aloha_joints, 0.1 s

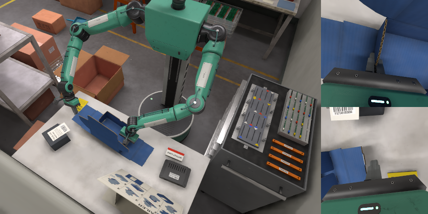R joints 50 59 -77 74 95 -43 13, 632 -442 42, 30 32 -90, -9 -93 -36, 0. L joints 62 8 -95 63 60 -53 60, 666 -42 18, 25 -19 -95, -9 -98 17, 3. Torso joints 759. Base. Camera 1104 328 1249, -53 -19 -82, -41 91 5
[1.085, 0.141, -1.664, 1.095, 1.040, -0.931, 1.051, 0.03, 0.879, 1.024, -1.350, 1.291, 1.663, -0.744, 0.227, 0.00, 0.759, 0.000, 0.000, 0.000]

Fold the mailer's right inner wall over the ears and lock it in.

[1.075, 0.133, -1.671, 1.075, 1.031, -0.920, 1.048, 0.00, 0.830, 1.059, -1.326, 1.361, 1.675, -0.623, 0.256, 0.00, 0.758, 0.000, 0.000, 0.000]
